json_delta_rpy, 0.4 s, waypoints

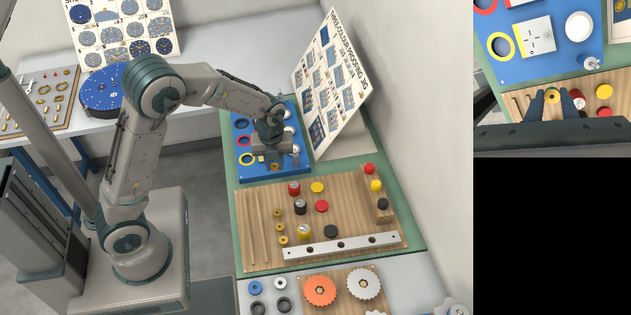R 449 206 76, 0 0 -100, 99 -13 0, 25. Base. Camera 400 -576 1037, -4 66 -75, 99 -10 -14

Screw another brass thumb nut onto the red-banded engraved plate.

{"arm": {"position": {"x": 4.1, "y": 55.3, "z": 5.0}, "rotation": {"roll": 0.3, "pitch": -0.4, "yaw": 43.0}, "grip": 0.00}}
